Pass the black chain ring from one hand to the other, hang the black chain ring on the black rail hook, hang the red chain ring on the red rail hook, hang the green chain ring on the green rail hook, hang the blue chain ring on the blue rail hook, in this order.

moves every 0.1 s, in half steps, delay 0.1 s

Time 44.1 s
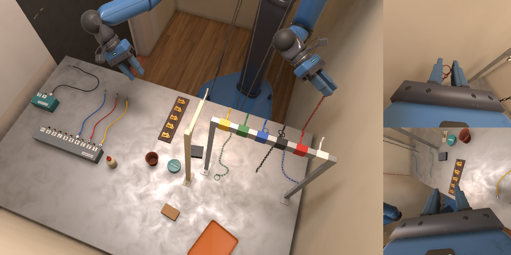C562 R448711415554577465417554490036e473669492 L613690384564525427431477432024e614717484

L442482450495522513500
L429482437495526517500
L420482431496530520500
L417480433496532522500
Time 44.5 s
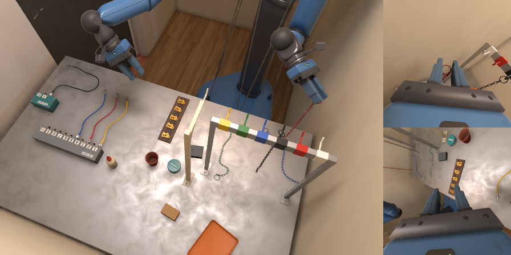C562 R448711415554577465417554490036e473669492 L599686372547529417424466445024e608717475

L420478438496532522500
L430470443496530520500
L438460451497530518500
L455450461498524512500
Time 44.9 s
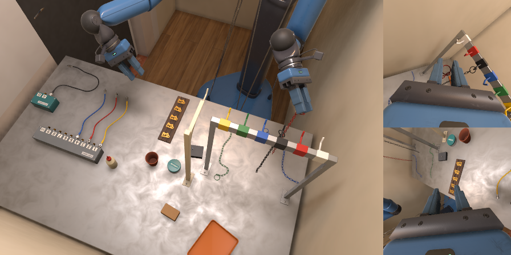C562 R448711415554577465417554490036e473670492 L582680359522532408419453464024e601716464

L473446472500516508500
L487456483501508504500
L496470491
L499484496500502500500
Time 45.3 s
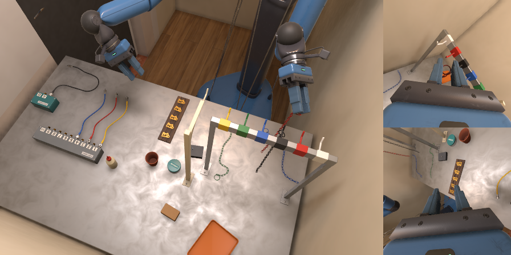C562 R448711415554577465417554490036e473669492 L576670353511532406419449473024e596712453

hold
hold
hold
hold
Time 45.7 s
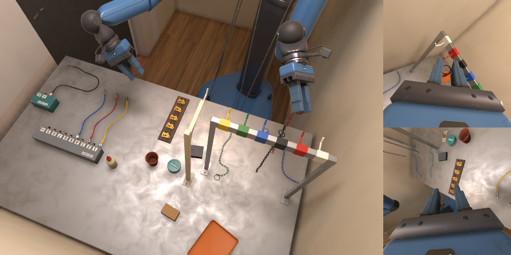C562 R448711415554577465417554490036e473669492 L576669353510533406418449473024e595712452

hold
hold
hold
hold
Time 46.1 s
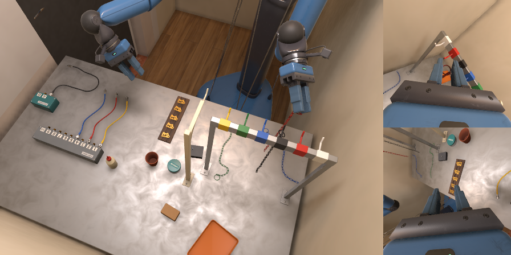C562 R448711415554577465417554490036e473669492 L576669353510533406418449473024e595712452

hold
hold
hold
hold
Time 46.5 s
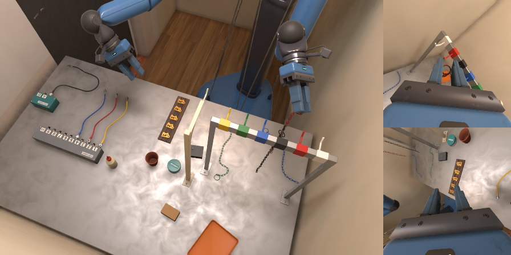C562 R448711415554577465417554490036e473669492 L576669353510533406418449473024e595712452

hold
hold
hold
hold
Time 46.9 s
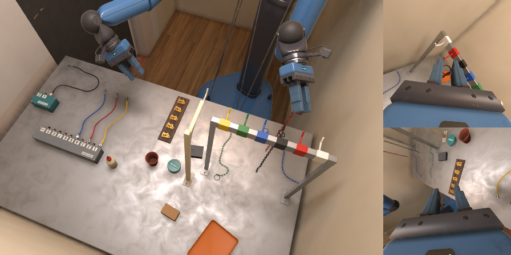C562 R448711415554577465417554490036e473669492 L576669353510533406418449473024e595712452

hold
hold
hold
hold
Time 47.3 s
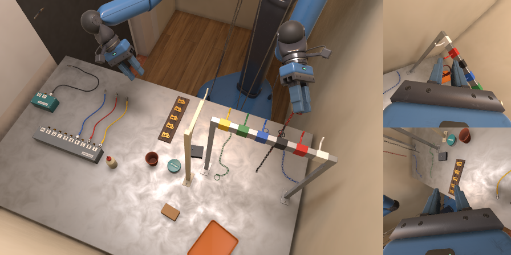C562 R448711415554577465417554490036e473669492 L576669353510533406418449473024e595712452

hold
hold
hold
hold
